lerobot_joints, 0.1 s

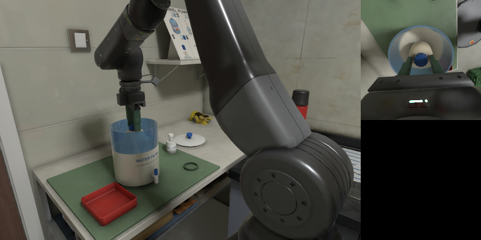R joints -9 39 77 0 64 100, 599 19 204, 0 0 -100, -100 1 0, 47. Torso joints 434. Camera -67 288 439, 78 -54 -30, -57 -82 -1
{"j1.pos": -9.0, "j2.pos": 39.0, "j3.pos": 76.9, "j4.pos": -0.1, "j5.pos": 64.1, "j6.pos": 99.7, "grip.pos": 43, "t1.pos": 434.0}

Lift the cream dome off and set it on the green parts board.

{"j1.pos": -9.0, "j2.pos": 39.0, "j3.pos": 76.8, "j4.pos": -0.1, "j5.pos": 64.2, "j6.pos": 99.7, "grip.pos": 7, "t1.pos": 434.0}
